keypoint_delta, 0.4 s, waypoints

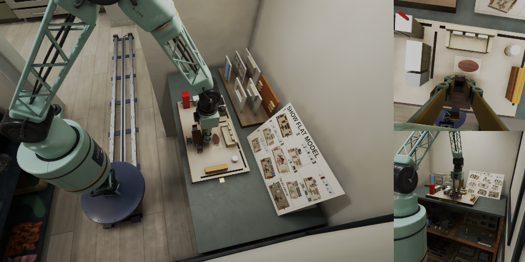R 39 888 530, 0 100 0, 20 0 -98, 25. Base. Camera 949, -1 84 54, 100 1 0

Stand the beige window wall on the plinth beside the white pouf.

R500500500497500515503500485 B500500500
